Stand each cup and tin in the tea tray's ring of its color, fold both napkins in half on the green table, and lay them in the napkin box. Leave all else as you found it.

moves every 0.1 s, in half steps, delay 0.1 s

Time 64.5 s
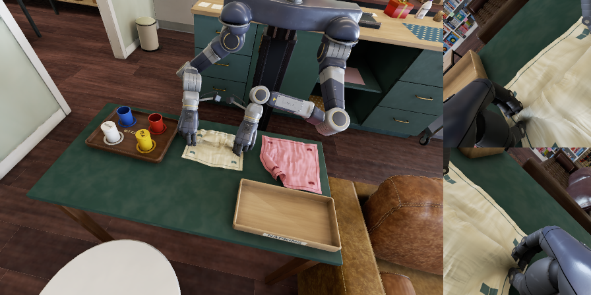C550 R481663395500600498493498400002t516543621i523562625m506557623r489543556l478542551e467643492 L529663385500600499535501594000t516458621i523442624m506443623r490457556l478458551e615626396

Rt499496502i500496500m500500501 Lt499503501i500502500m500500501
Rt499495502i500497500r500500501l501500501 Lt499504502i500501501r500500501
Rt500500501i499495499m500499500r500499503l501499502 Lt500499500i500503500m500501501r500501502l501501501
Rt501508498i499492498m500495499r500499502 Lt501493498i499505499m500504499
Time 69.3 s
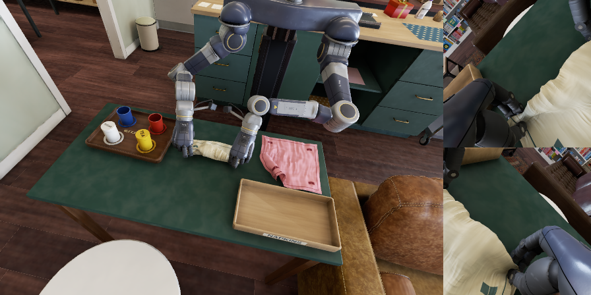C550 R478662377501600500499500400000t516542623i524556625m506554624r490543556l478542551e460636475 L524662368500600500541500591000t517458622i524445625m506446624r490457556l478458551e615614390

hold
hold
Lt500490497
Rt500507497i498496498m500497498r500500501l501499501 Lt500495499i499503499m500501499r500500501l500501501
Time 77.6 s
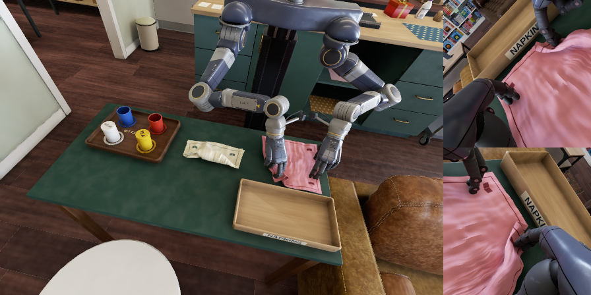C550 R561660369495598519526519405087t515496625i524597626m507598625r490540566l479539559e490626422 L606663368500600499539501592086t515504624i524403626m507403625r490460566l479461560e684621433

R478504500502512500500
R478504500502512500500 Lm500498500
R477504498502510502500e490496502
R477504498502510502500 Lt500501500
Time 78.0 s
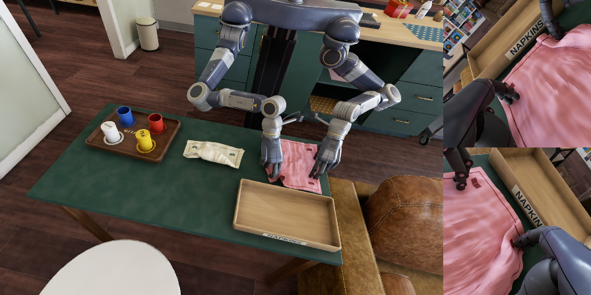C550 R557660368497598518518518403086t515496625i524597626m507598625r490540566l479539559e488626423 L606663369500600499539501592086t516504624i524403626m506403625r490460566l479461560e684621434

R478500500502510502500m498500500
R480490504504510501500
R487478507502510500500
R496464513496510499500m501500500
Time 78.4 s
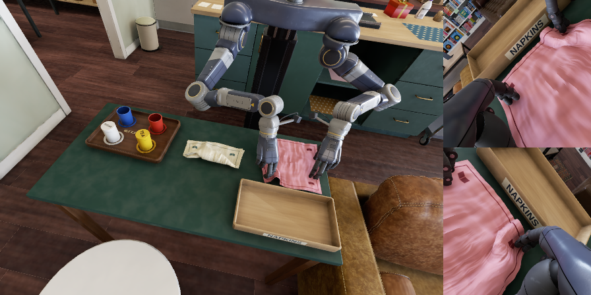C550 R554660368498598519513519403086t515496625i524597626m505598626r490540566l479539559e487626423 L606663368500600499539501592086t515504624i524403626m506403625r490460566l479461560e684621433

R504464522492510500500
R510478529488512500500 Lt500500501
R514494532484514499500 Lm501497501
R515500534482514499500
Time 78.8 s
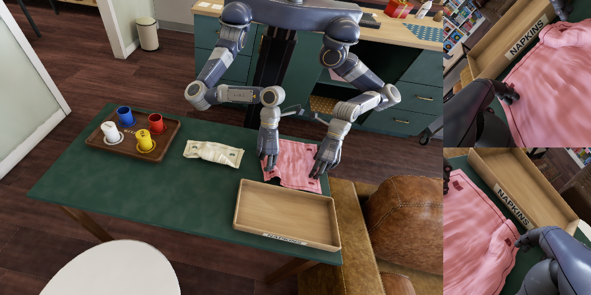C550 R554653372500599513505513401086t515496625i524597626m506598626r490540566l479539559e486626423 L606663368500600499539501592086t515504625i524403626m506403625r490460566l479461560e684621433

R512500532484514501500e505508503 Lt500499500m500501500
R511500526488512502500 Lt500494501i500503501m500505500r500500498l500500498
R508500519492508502500 Lt500487501i500507501m500508500r500500497
R504500511 Lt501484501i500508501m500510500r500500497l501500497
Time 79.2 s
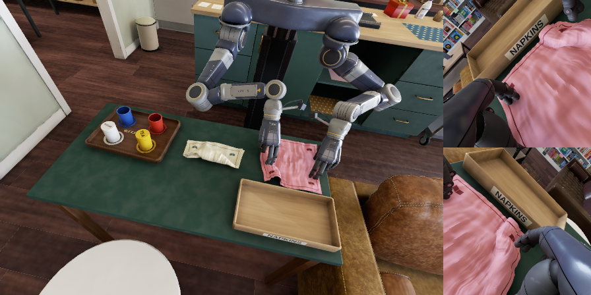C550 R557653378500600501494501400086t515496625i524597626m506598626r490540566l479539559e488628424 L606663368500600499539501592085t515503625i524404626m506403625r490460566l479461559e684621433

R501500504498500498500 Lr500500497
Lt501490501i500502500m500505500r500500497l501499497
Lt501495500m500501500r500500497
Lt500498500i500499500m500499500r500500497l500500498
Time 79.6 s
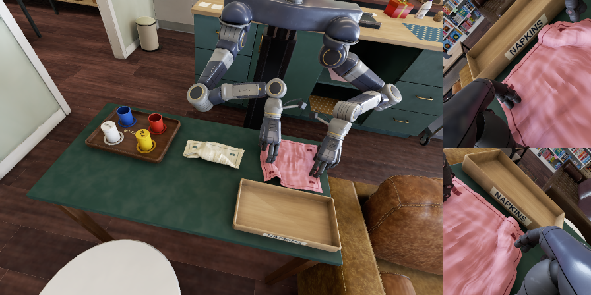C550 R558654379500600499493499400086t515496625i524597626m506598626r490540566l479539559e488629425 L606663369500600500539500592072t515497626i524410627m506411625r490460562l479461556e684620433

Lt500499499i500498499m500498500r500499497l500500498
R500498500 Lt500500499r500499499l500499499
L500504500r499498500l500499500
Li500500499m500499500r499499502l500500502
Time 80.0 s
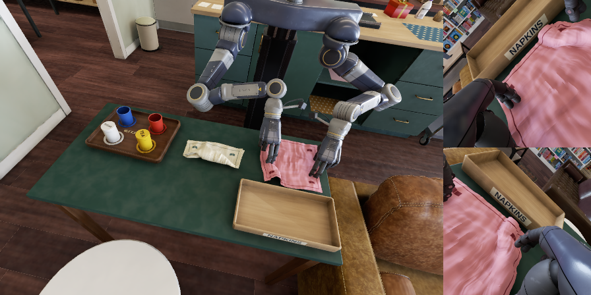C550 R558654379500600499493499400086t515496625i524597626m506598626r490540566l479539559e488629425 L606663369500600499539501592074t515499625i524409626m506411625r490459559l479460553e684620433

R498500500 Li500501500r500500503
Lm500499500l500501503
R498502502 Li500501500r500500503
R500516502500496500500 Lr500500502
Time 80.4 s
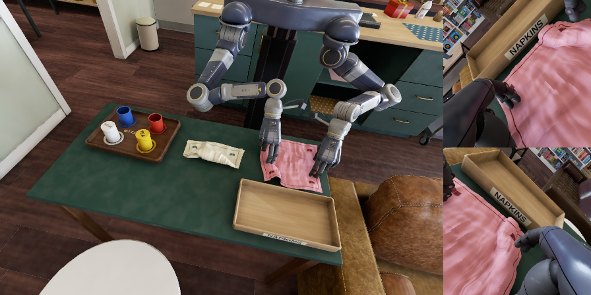C550 R558654379500600499493499400086t515496625i524597626m506598626r490540566l479539559e488629425 L606663369500600499539501592074t515499624i524409626m506412625r490459562l478460556e684621433

R500532500500492500500 Lr500500502l501500501
R500536500500492500500 Ll501500501
R500532502500494500500 L500504502
R500524502 Ll500500501
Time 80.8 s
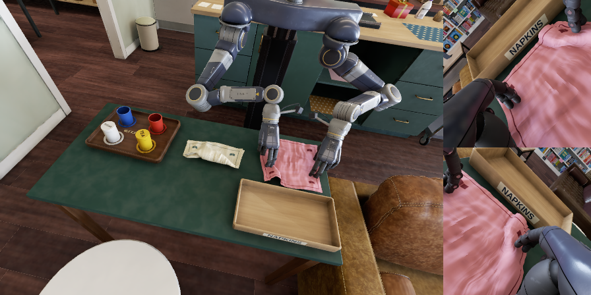C550 R558660378500600499498499400086t515496625i524597626m506598626r490540566l479539559e487632427 L606663369500600499539501592073t515499624i524410625m506412625r490459564l479461558e684621433

R500518500 Lr500500501
hold
R498504502
hold
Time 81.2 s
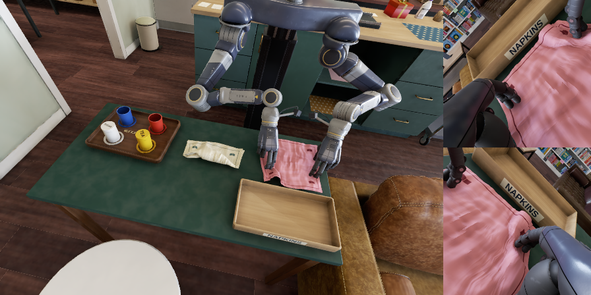C550 R558663378500600499498499400086t515496624i524597626m506597625r490540566l479539559e486633429 L606663369500600499539501592073t515499624i524410625m506411625r490459565l479461558e684621433

Rm501501500
Rt500503500i500498500m501497500 Lt500497500i500501500m500500501
Rt500511500i500490500m500488500 Lt500492500i500503500m500503500r500500499
Rt500512500i500490500 Lt501485500i500507500m500506500r500500497l500500498
Rt500513500i500490499m500488500 Lt501480500i499509500m500509499
Rt500513500i500490499m500488500 Lt501480499i499508500m500510499r500500497l501499498
Rt500513500i500489500m500488500 Lt501480499i500508500m500508499r500500497l501499498
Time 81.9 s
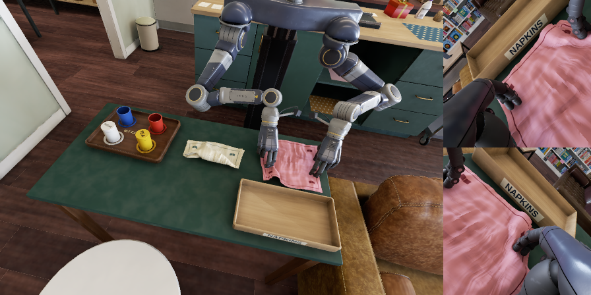C550 R558663379500600499498499400067t515504624i523585625m506587625r490540566l479539559e486633429 L606663369500600500539500592060t515493625i523417625m506418624r490459562l478460557e684620433

Rt500513500i500488500m500488500 Lt501481498i500508500m500507500l501499498
Rt500499500i500488500m500488500 Lt501483498i500509499m500507500r500500497l500500498
Ri500488500m500488500 Lt501484497i500510498m500508499l500500498
Ri500493500 Lt501489498i500511499m500508499r500499497l500500498
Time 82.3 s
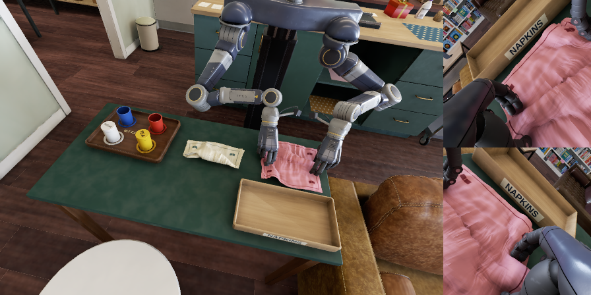C550 R558663378500600499498499400051t515509624i524572625m506577626r490540566l479539559e486633429 L606663369500600499539501592036t515476623i523423625m506426624r490459559l479459554e684620433

Rt501509500i500500499m500497499r500500499 Lt501492498i499511499m500507499l500499498
Rt501518499i499498499m499494498r500500497l500500498 Li499510499m500506500r499499498
Rt501523498i499496498m499492497 Lt500495499i499510498m500505499r499499499l500499499
Rt501522498i499494499m500493498r500500497l501500497 Lt500496500i500508499m500505500
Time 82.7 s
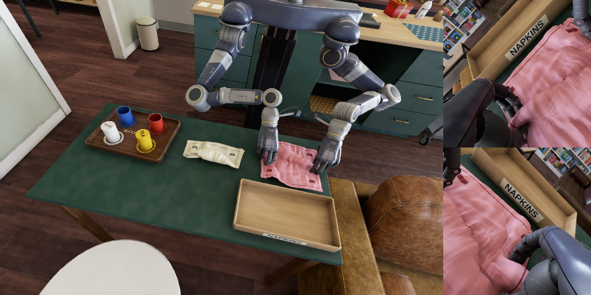C550 R558663379500600499499499400041t515511624i523565624m506570625r490540564l479539558e486633429 L606663369499600499539501592014t517464621i523433624m506436623r490458556l478459552e684621433

Rt501519497i500494499m500494499r500500497 Lt500496499i500506499r500499499
Rt501515497i500494499m500494499r500500497l501501498 Lt500496499i500506499m500504500l500500499
Rt501512497i500494499m500494499r500500497l500500498 Lt500496499i499506499m500504499
Rt501509498i500494499m500495499r500500497l500500498 Li499506499
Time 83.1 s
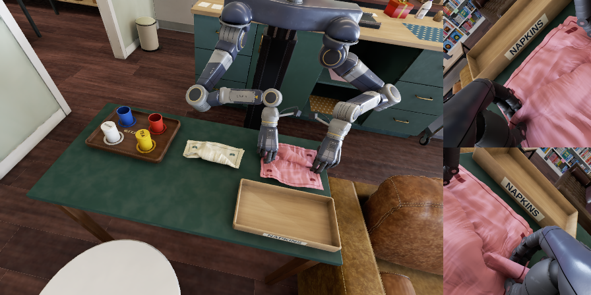C550 R558663379500600500498500400016t515529622i523558623m506562623r490540561l479540556e486633429 L606663368500600499539501592005t517460620i523438624m506441623r490457556l478458551e684621433

Rm500496500l500500498 Lt500497500i499506500m500503500
Rt500504500i500495500m500496500r500501498l500501498
Rt500504500i499496500m500496500r500501498l500501498 Lt500499501
R501500504i499496500m500496500 Lt499502501i500503499
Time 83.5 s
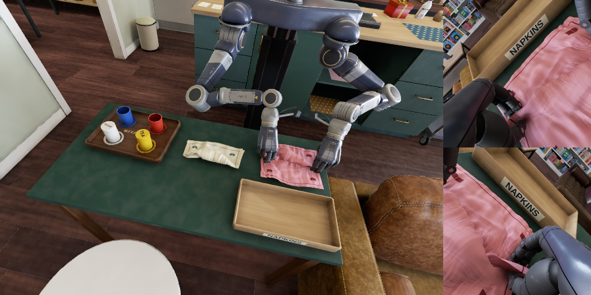C550 R558663378500600499498499400003t516537621i523553623m506557622r490540558l479540553e486634429 L606663368499600499539501592000t517457620i523441625m506444623r490457555l478458551e684621433

Rt500500501m500498501r500501499l500501499 Lt499504502i501503500m500500501
Rt500498501i500497500l500501499 Lt499505502i501502500r500500501l501500501
Rt500498501m500500501r499502499 Lt499505502i500501500m500499501r500501502l501501502
Rt499497501i501498500m500500501r499501500l500500501 Li500501500m500499501r500501504l501501503
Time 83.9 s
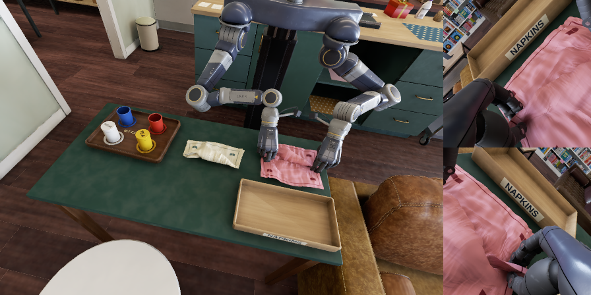C550 R558663378500600499498499400001t516536622i523552624m506554623r490541557l478541551e486633429 L606663368500600499539501592004t516461623i524441625m506444624r490457556l478458551e684621433

Rt499497501i500498500r500500502l501499502 Lt500503501r500501504l501501503
Rt499497501i500499501r500499503l501499503 Lr500501504l500501503
Rr500499504l501499503 Lr500501503l500501503
R501504506m500500501r500500504l500499503 Li500501500r500501503
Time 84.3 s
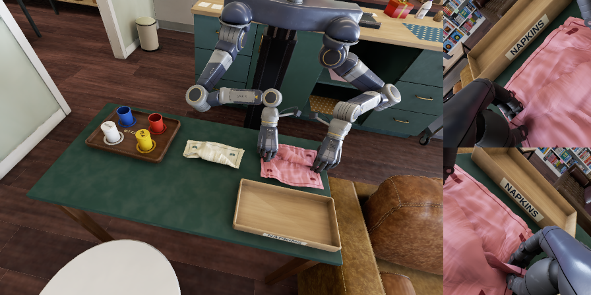C550 R558663378500600499498499400003t515534623i523550625m506554624r490541559l479541554e486633429 L606663368500600499539501592007t515464624i523441625m506443625r490459561l479460555e684621434

Rt500498501r500500503l500499503 Ll501500502
Rt500502500i500497499m500498500r500500502 Lt500498500i500502500m500501500
R503504504t501508498i499494498m500495498r500499500l501500500 L499504504t501492498i499505499m500504499r500499499l501500500
Rt501514496i498491497m500492497r500500497l501501498 Lt501486495i499508497m499507497r500500497l500500498
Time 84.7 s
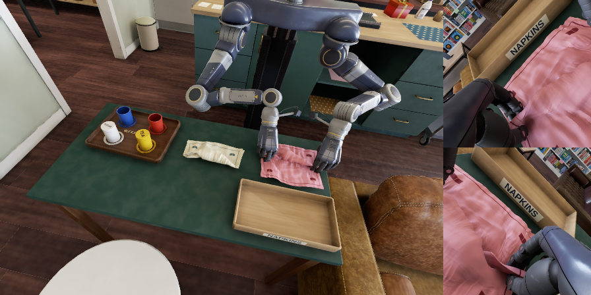C550 R558663378500600499498499400003t515534624i523550625m506554625r490541563l478539557e486634429 L606663368500600499539501592006t515464624i523441625m506444625r490460563l479460557e684621433

Rt502515495m499493497 Lt501487495i499509497m499507497r500500497
Rt502515495i498491496m499494497l500500498 Li499509497r500500497l500500498
Rt502516495m499494497r500501497l500500498 L498502502r500500497l501499498
R500502502 Ll501499498
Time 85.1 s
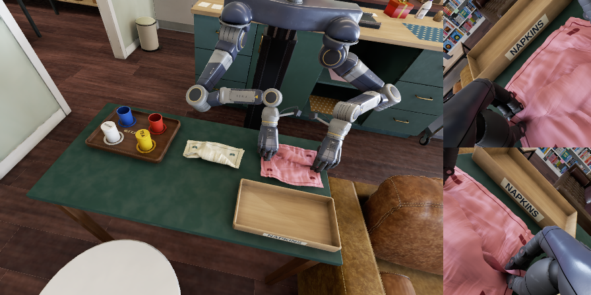C550 R558663378500600499498499400000t514535623i524548625m506550624r490541560l479540555e486633429 L606663368500600499539501592000t516458622i523444625m506446624r490460560l479460555e684621433

Ri497492497r500501497l500501498 L498500502t501490496r500499498l500499498
R502502502l500501498 Ll500500498
Rm500493497r500501498e499492496 Lr499499498l500499498
R500494502t503516495i496491496m500492497l500501499 L496494503
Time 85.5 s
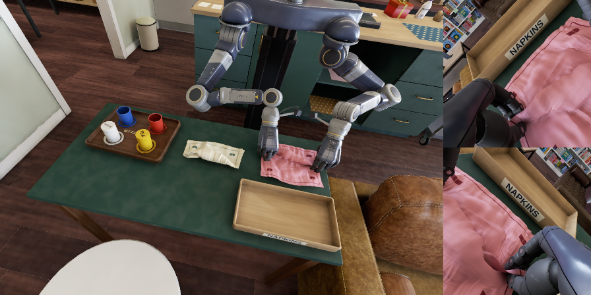C550 R559663379500600499498499400000t514536624i524548625m506550624r490542557l478541552e486633429 L606663368500600499539501592000t516458622i523445625m506446624r490459557l479459552e684621433

R500480502 L496480503r499499499l500499499e504484489
R502468502 L496466503t501489496r500498499
R500464502 L496462503m500506498
R500470502t503517494 L498472502
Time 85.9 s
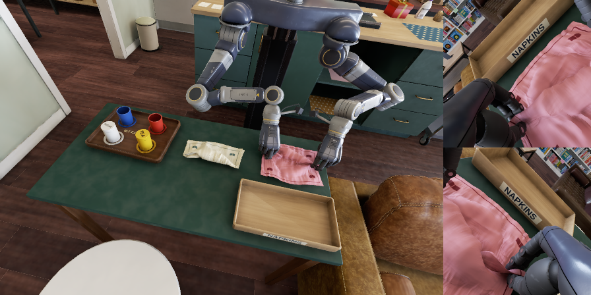C550 R559658378500600499498499400000t514536624i523548625m506550625r490543556l478542551e487630426 L605658369500600499539501592000t516458622i523446625m506447624r490457556l478458551e684617431

Ri498490496 L498486502
Lm500506497
R498500502
hold
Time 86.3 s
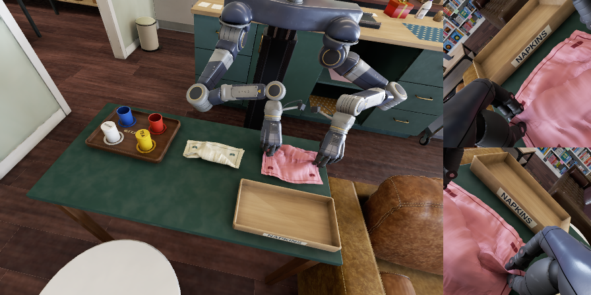C550 R559656379500600499498499400000t514535624i525547625m506550625r490543556l478542551e487630426 L605655369500600499539501592000t516459622i523446624m506447624r490457556l478458551e684616430

hold
hold
R501484514500498500500 L503484514500502500500
R505468527 L505468527
R507458537 L505458538500502500500
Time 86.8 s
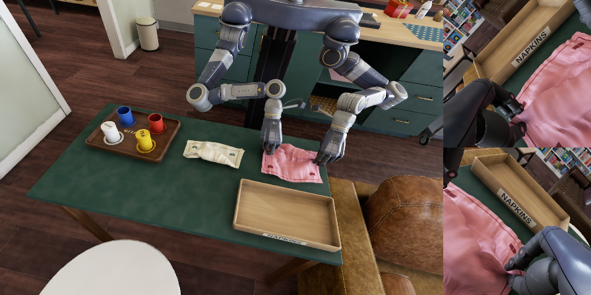C550 R559653380500600499499499400000t514535624i525547625m506550625r490543556l478542551e487629425 L605653370500600500540500592000t516459622i523446624m506447624r490457556l478458551e685616431

R508454541500498500500 L506454542
R508452541e514478479 L506452544500502500500e514470511
R508452541e516470475 L506450542
R507448537502498500500e510454469 L507448537502502500500
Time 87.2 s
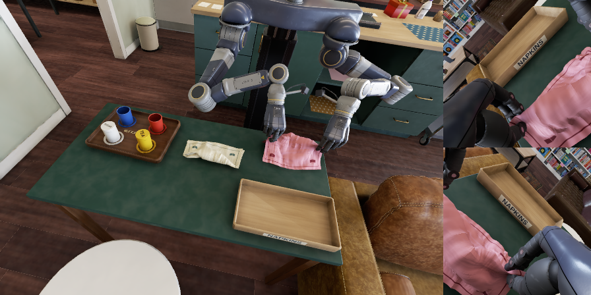C550 R562643389500600499500499400000t514535624i525547625m506550625r490543556l478542551e490626422 L607643379500600499541501591000t516459622i523446624m506447624r490457556l478458551e688611434

R506444533e501432465 L506446533
R505442527e504422467 L503442528
R504446522e501424473 L502446522
R500476508e496450489 L500476508
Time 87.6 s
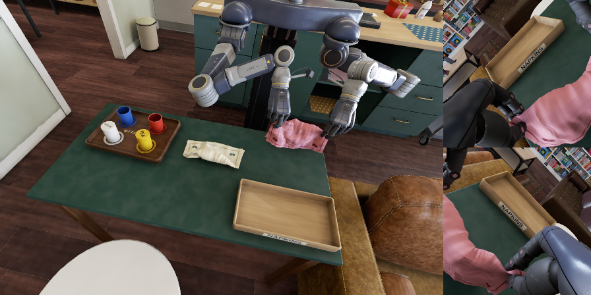C550 R563631395500600500501500400000t514535624i525547625m506550625r490543556l478542551e491613415 L608631386500600500541500591000t516459622i523446624m506447624r490457556l478458551e691604435

R497510493e482478501 L497510493
R494536479e469482508 L494536479
R490548471500500500500e465478511 L492548471
R489548465e472494514 L489548465
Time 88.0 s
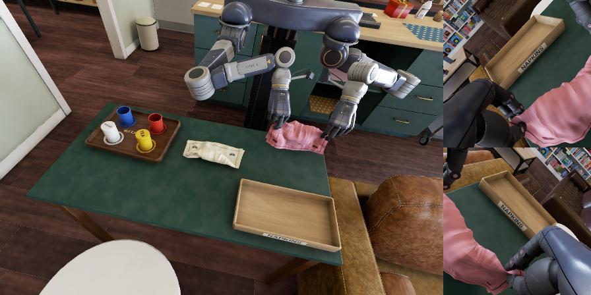C550 R562636392500600500501500400000t514535624i525547625m506550625r490543556l478542551e486603414 L608636382500600500541500591000t516459622i523446624m506447624r490457556l478458551e690606434

R491546461e480514514 L489544461
R490544459e484520513 L490544459
R490544457e488522512 L490544457
R488542458e493534516 L490542457
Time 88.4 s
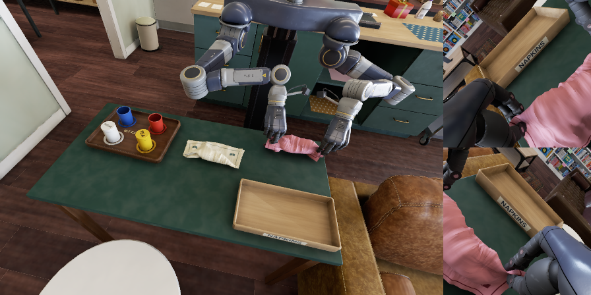C550 R561645384500600500501500400000t514535624i525547625m506550625r490543556l478542551e483606416 L606645374500600501541500591000t516459622i523446624m506447624r490457556l478458551e687609431

R488542460 L490542459
R490542459 L490540459
R490542457 L490540457
R489540455 L489538455
